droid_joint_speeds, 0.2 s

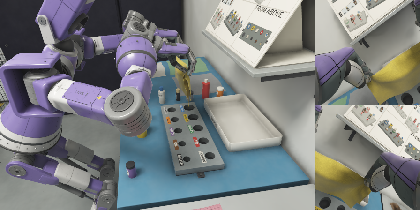R joints 116 41 -62 129 -136 100 -108, 530 -96 273, 35 1 -94, 94 0 35, 0, tips 14 47 121, 17 58 125, 3 54 124, -13 52 121. L joints 109 35 -54 128 38 -106 67, 530 88 272, 35 0 -94, -94 0 -35, 0, tips 13 -42 122, 22 -51 126, 5 -53 124, -12 -47 122. Torso joints 357. Base. Camera 373 -832 597, 5 85 -52, 99 -11 -8

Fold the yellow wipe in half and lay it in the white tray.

[0.02, -0.04, -0.01, 0.01, 0.00, 0.05, 0.02, 1.00, 0.000, 0.000, 0.000, 0.000, 0.000, 0.000, 0.000, 0.000, 0.000, 0.000, 0.000, 0.000, -0.01, 0.04, 0.03, 0.04, 0.02, 0.00, 0.00, 1.00, 0.000, 0.000, 0.000, 0.000, 0.000, 0.000, 0.000, 0.000, 0.000, 0.000, 0.000, 0.000, 0.000, 0.044, -0.135, 0.00]
